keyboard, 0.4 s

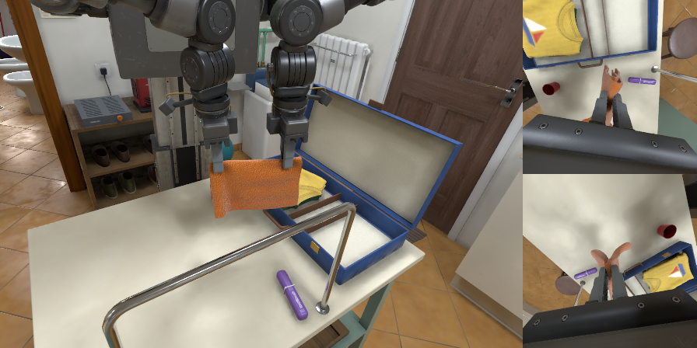R -69 342 556, 7 100 5, -22 -3 97, 9. L 82 341 591, 7 100 4, 23 2 -97, 12. Base. Camera 624, 4 54 84, 100 -7 0

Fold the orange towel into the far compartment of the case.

R> x6 L> x4
